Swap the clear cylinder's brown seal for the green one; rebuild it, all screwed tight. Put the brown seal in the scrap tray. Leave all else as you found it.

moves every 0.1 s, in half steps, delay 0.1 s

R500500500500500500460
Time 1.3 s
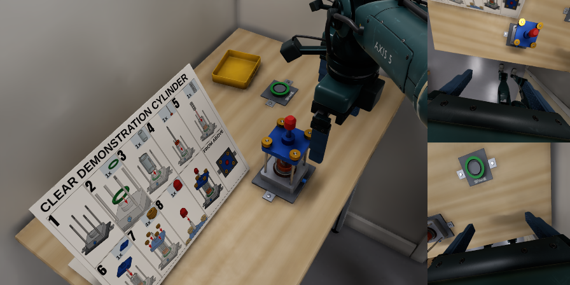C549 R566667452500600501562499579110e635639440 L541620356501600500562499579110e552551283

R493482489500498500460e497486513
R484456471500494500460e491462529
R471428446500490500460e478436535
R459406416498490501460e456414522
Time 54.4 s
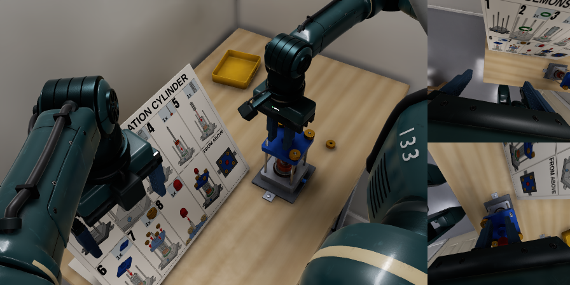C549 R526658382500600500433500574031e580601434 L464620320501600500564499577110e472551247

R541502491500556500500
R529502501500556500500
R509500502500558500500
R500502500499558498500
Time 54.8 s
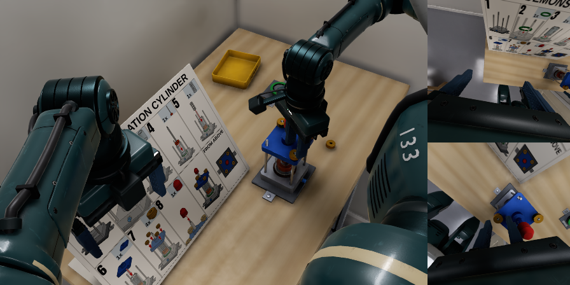C549 R533658380500600500471500596031e584603435 L464620320501600500564499577110e472551247

R498508499499556498500e498502501
R500524500498556501500
R501534502501554502500
R500524500500534500500
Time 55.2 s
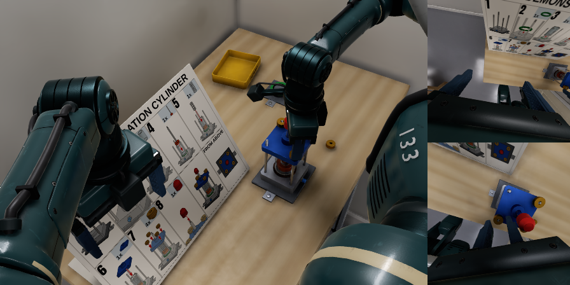C549 R532660380500600500509500600031e584604434 L464620320501600500564499577110e472551247

hold
hold
hold
R500500500500450500469
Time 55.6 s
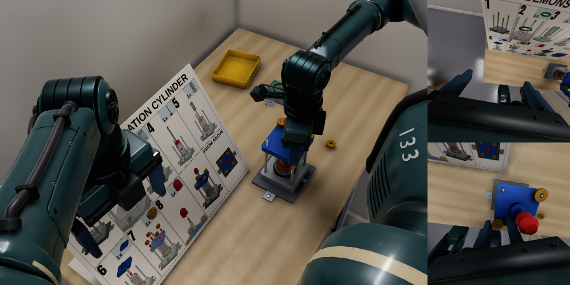C549 R532664380500600500524500597031e584607434 L464620320501600500564499577110e472551247

R500500500500402500500
R500500500500386500500
R501500504502384499500
R501500504502384499500e494478502
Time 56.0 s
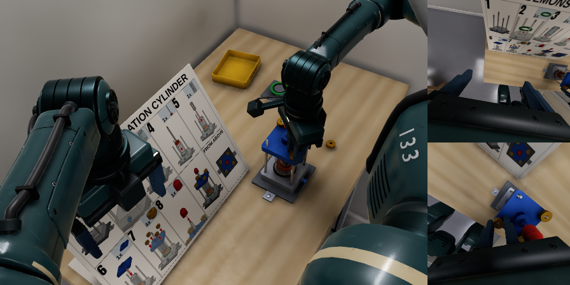C549 R532664379500600499456501590022e584605434 L464620320501600500564499577110e472551247

R501500504502386499500
R501500504502386499500
R501500504502384499500
R501500504502384501500
